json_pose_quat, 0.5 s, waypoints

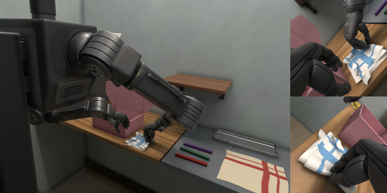R 472 -152 23, 0 7 -100, 0 100 7, 0, tips 11 28 105, 17 38 104, 2 42 105, -11 39 102, -23 40 92. L 376 -58 101, 26 0 -97, -94 22 -25, 33, tips 13 -17 104, 18 -62 105, 3 -62 105, -11 -62 102, -23 -64 92. Base. Camera -299 -541 528, 84 46 -29, 50 -86 7
{"right": {"position": [0.472, -0.152, 0.023], "rotation": [0.000, -0.001, 0.999, 0.037], "gripper": 0.000, "thumb": [0.011, 0.028, 0.105], "index": [0.017, 0.038, 0.104], "middle": [0.002, 0.042, 0.105], "ring": [-0.011, 0.039, 0.102], "little": [-0.023, 0.040, 0.092]}, "left": {"position": [0.376, -0.058, 0.101], "rotation": [0.103, -0.620, 0.773, -0.082], "gripper": 0.033, "thumb": [0.013, -0.017, 0.104], "index": [0.018, -0.062, 0.105], "middle": [0.003, -0.062, 0.105], "ring": [-0.011, -0.062, 0.102], "little": [-0.023, -0.064, 0.092]}, "base": [0.000, 0.000, 0.000]}

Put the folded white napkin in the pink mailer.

{"right": {"position": [0.472, -0.148, 0.059], "rotation": [-0.003, -0.001, 0.999, 0.051], "thumb": [0.015, 0.054, 0.095], "index": [0.016, 0.026, 0.099], "middle": [0.004, 0.035, 0.102]}, "left": {"thumb": [0.013, -0.016, 0.104], "index": [0.017, -0.063, 0.105], "ring": [-0.011, -0.063, 0.103], "little": [-0.024, -0.063, 0.092]}}
